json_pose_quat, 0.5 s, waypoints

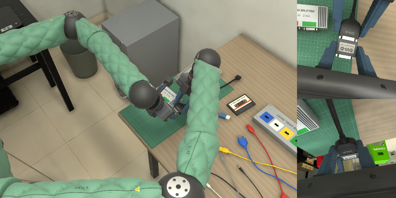R 798 -196 96, -50 0 -86, 1 -100 0, 39. L 752 -196 99, 50 0 -87, 0 -100 0, 39. Camera 396 -703 1009, 28 53 -80, 85 -53 -5
{"right": {"position": [0.798, -0.196, 0.096], "rotation": [0.000, 0.965, 0.008, -0.261], "gripper": 0.039}, "left": {"position": [0.752, -0.196, 0.099], "rotation": [0.000, 0.966, 0.002, 0.260], "gripper": 0.039}}

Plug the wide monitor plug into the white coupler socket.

{"right": {"position": [0.797, -0.196, 0.097], "rotation": [0.003, 0.966, 0.006, -0.260], "gripper": 0.068}, "left": {"position": [0.751, -0.197, 0.100], "rotation": [0.002, 0.966, 0.000, 0.259], "gripper": 0.029}}
